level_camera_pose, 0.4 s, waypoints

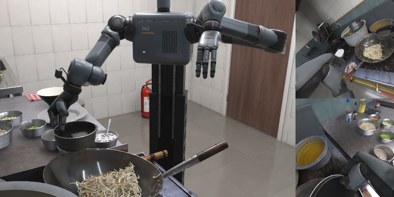R -309 425 932, 13 75 -64, -79 48 39, 0, tips 15 34 123, 23 46 123, 6 51 126, -13 49 121. L 194 239 1019, 0 100 0, 26 0 97, 96, tips 17 13 122, 29 -106 123, 6 -107 125, -18 -107 121. Camera 636, 0 32 95, 100 1 0
R423606483513575436421548539000t500500500i500500500m500500500r500500500 L548560505500600500526500597096t500500500i500500500m500500500r500500500

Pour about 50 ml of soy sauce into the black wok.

R439609473517575436420548535000t507533484i498482490m500486493r500495498
